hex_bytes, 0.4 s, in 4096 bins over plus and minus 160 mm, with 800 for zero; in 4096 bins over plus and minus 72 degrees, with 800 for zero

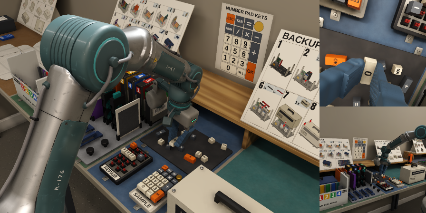R 44 634 741, -8 99 10, -70 -13 71, 14. Base. Camera 699, 0 57 82, 100 0 0

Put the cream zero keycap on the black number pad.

C2C9AD8217E9751C88E8F800800800
